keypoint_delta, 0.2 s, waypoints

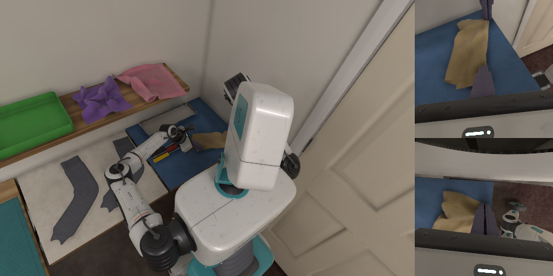R 281 998 790, 2 100 2, 55 1 -83, 2. L 87 1001 746, 62 74 26, 37 1 -93, 0. Base. Camera 1020, 9 77 63, 99 -12 0

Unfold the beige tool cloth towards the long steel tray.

R501499500497500504502501497 L486478505510500467498500513 B499500500
